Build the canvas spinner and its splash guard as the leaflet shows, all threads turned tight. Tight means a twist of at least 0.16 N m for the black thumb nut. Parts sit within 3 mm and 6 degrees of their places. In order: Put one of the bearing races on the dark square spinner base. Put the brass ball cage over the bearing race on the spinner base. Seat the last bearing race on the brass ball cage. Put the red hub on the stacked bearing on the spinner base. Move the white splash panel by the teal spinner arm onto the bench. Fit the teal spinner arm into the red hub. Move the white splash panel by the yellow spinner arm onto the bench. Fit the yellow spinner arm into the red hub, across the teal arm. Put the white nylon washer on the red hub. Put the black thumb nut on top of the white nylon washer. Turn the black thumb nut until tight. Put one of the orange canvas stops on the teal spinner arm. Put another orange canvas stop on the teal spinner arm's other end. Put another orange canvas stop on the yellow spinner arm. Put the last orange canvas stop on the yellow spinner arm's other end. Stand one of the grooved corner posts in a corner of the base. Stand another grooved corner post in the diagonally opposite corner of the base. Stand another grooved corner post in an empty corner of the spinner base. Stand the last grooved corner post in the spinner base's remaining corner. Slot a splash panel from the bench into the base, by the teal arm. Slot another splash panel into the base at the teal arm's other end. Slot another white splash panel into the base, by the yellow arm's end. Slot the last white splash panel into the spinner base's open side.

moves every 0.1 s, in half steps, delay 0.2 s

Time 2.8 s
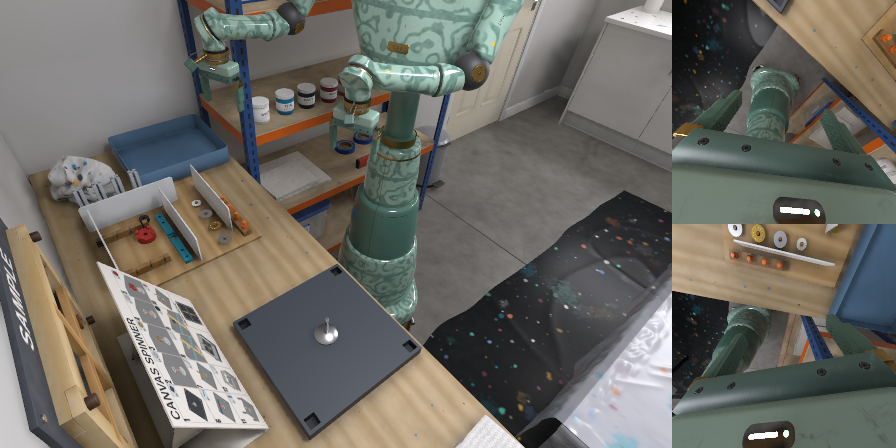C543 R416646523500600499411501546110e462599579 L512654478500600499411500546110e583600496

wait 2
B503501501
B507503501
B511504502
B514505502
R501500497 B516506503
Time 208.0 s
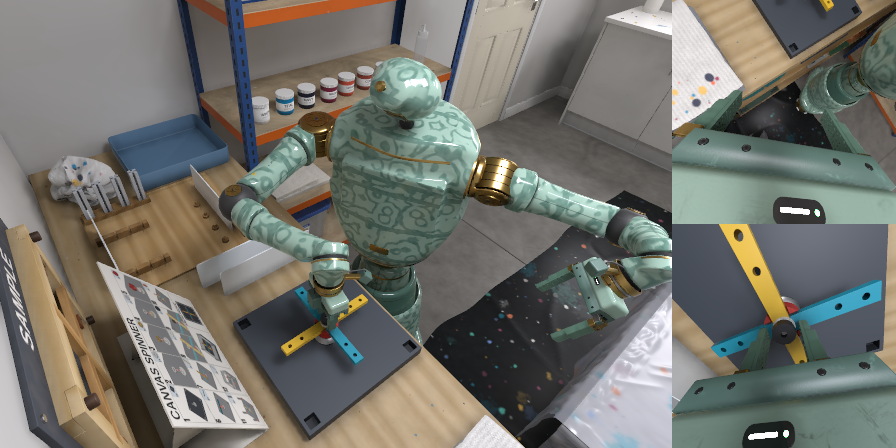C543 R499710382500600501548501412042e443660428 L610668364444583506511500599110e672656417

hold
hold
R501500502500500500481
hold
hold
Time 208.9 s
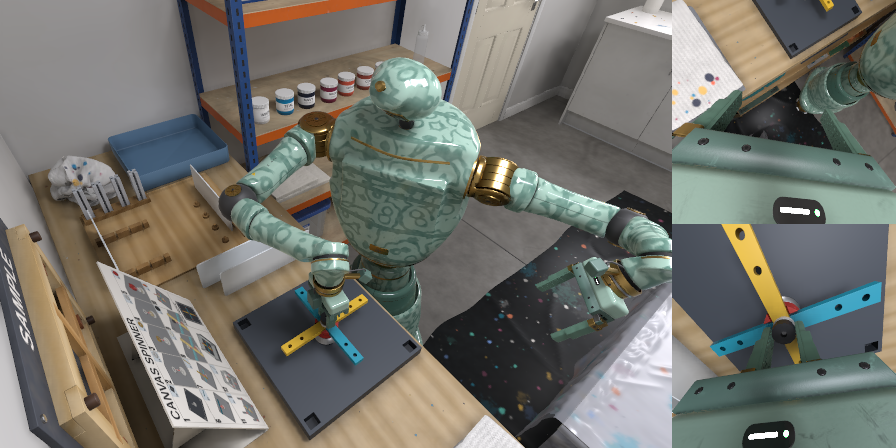C543 R499710382500600501546501411031e443659428 L610668364444583506511500599110e672656417

R501500502498598501500
R501500502498602501500
R501500502500602500500e501474497
R501500502500602500500
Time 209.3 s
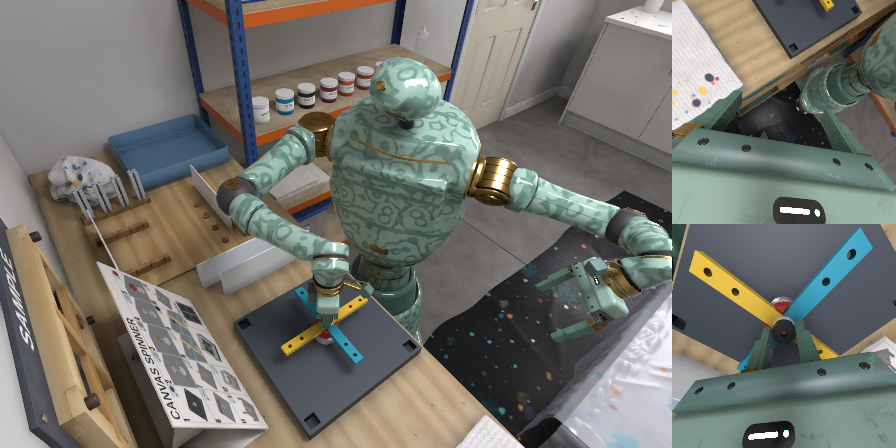C543 R499710382500600500492500400031e443655428 L610668365444583506511500599110e672656417

R501500502501602502500
R501500502501602502500
R501500502500602500500
R501500502498598501500
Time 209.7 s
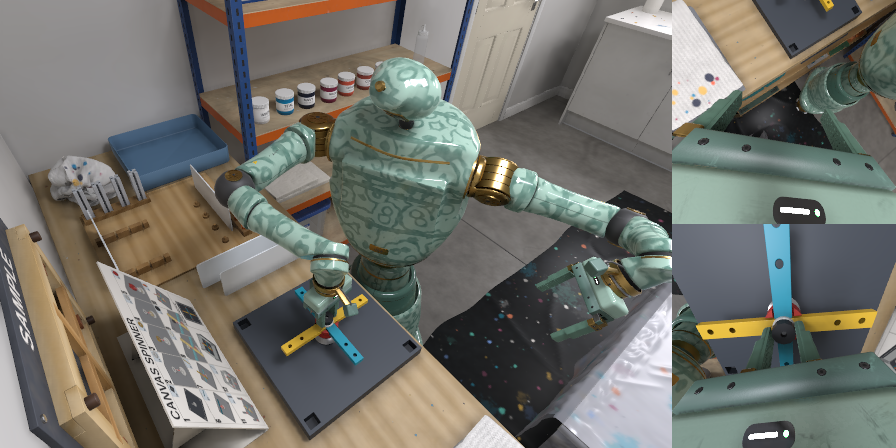C543 R499710382500600501419500441031e443647427 L610668365444583506511500599110e672656417

R501500502499578503500
R501500502501556502500
R501500502500546500500
R501500502500544500500
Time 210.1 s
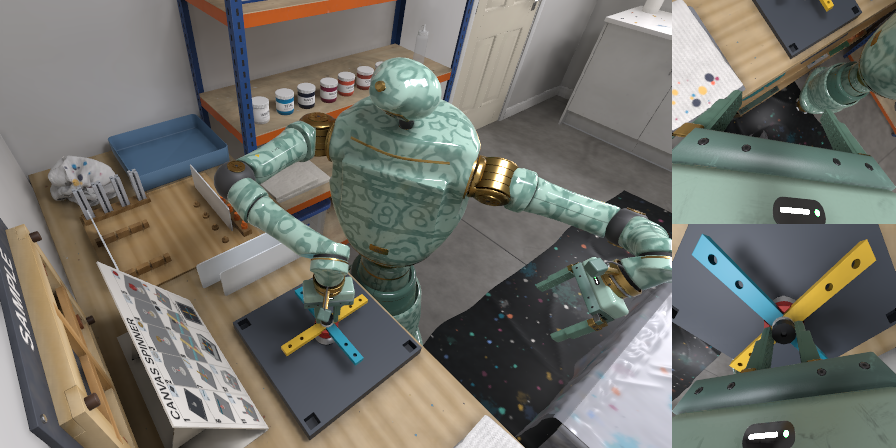C543 R499710382500600500400500492031e444642427 L610668365444583506511500599110e672656417

R501500502501544502500
R501500502501542502500
R501500502500526500500
R499500503500510500500
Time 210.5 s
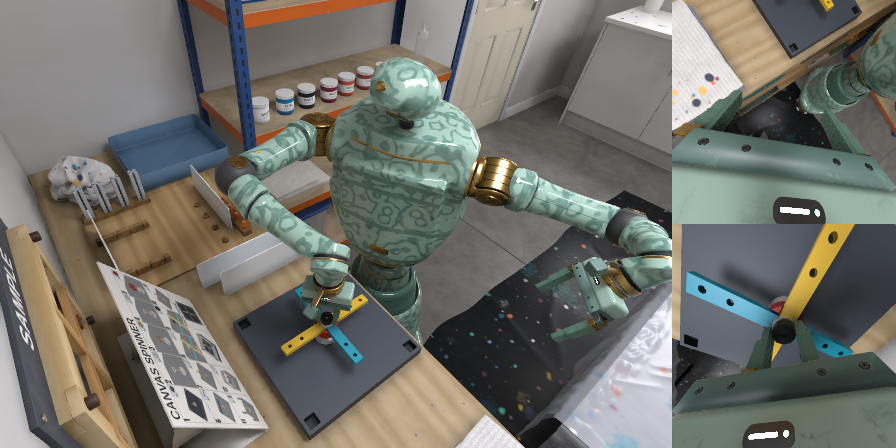C543 R499710382500600501404500528031e445638427 L610668365444583506511500599110e672656417

hold
hold
R501500502501502502515
hold
hold
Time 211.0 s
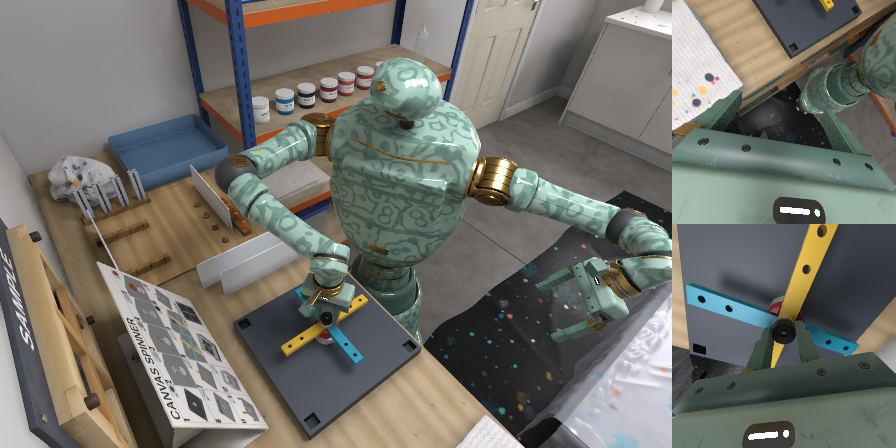C543 R499710382500600500405500531031e445638427 L610668364444583506511500599110e672656417

hold
R498498501
hold
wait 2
R500494500
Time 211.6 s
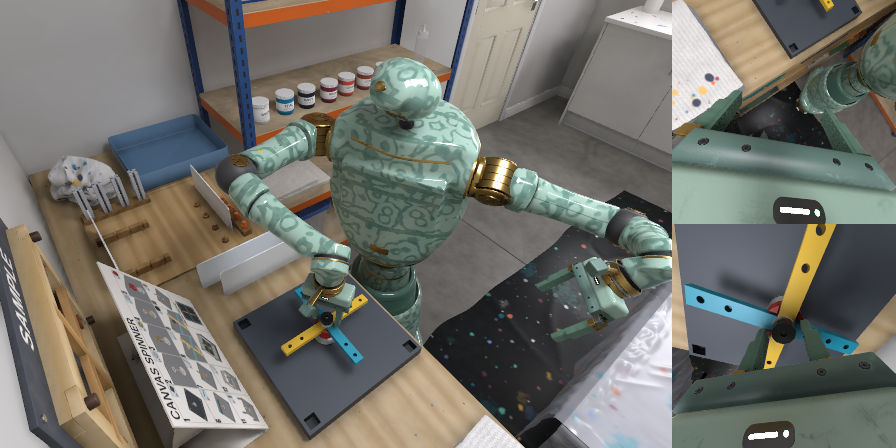C543 R499710383500600501405499532046e445637427 L610668365444583506511500599110e672656417

R500486500
R500476500
R500470500
R498468501e496488505
R498468501
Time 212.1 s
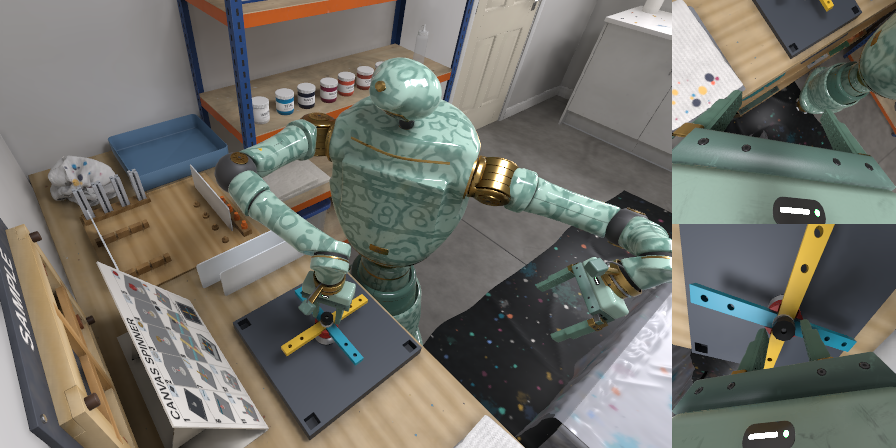C543 R499707382500600501405499532046e445636427 L610668364444583506511500599110e672656417

R501480502
R501492502
hold
hold
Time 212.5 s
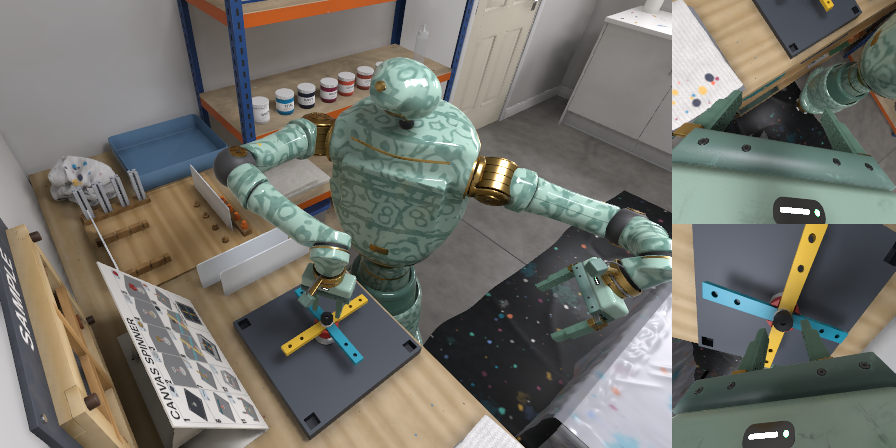C543 R499701383500600501405500532046e445633428 L610668365444583506511500599110e672656417

hold
B497504500
B492512500
B487520499
B483526499
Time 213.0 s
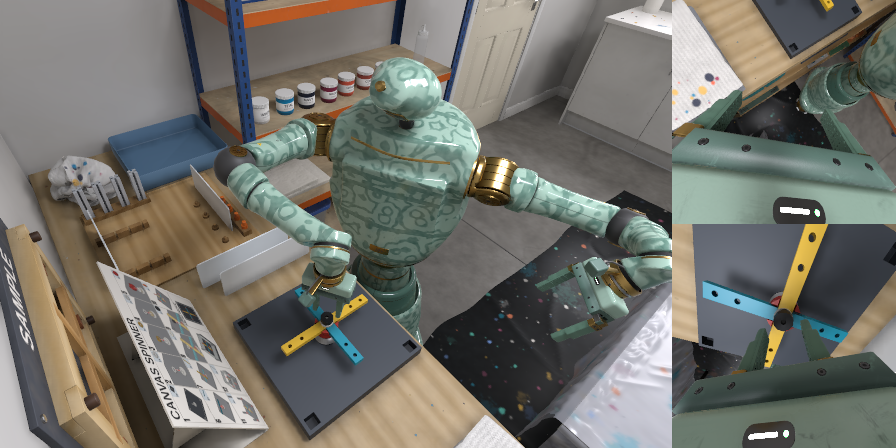C543 R499701383500600501405500532046e445633428 L610668365444583506511500599110e673656417

R503498501 B480530499
B478532498
B478533498
B480530499
